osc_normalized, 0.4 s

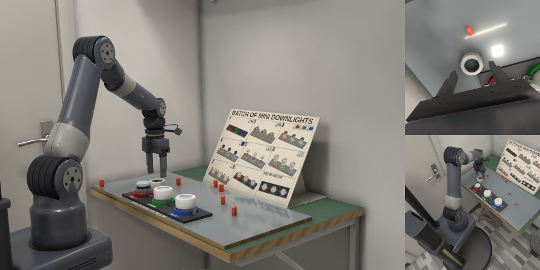R 516 72 70, -1 -1 -100, -26 -96 1, 75. Base. Camera -649 -1051 453, 78 61 -16, 61 -79 -3

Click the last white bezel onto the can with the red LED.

[0.003, 0.004, -0.013, 0.000, 0.000, 0.000, -0.37, 0.000, 0.000, 0.000]
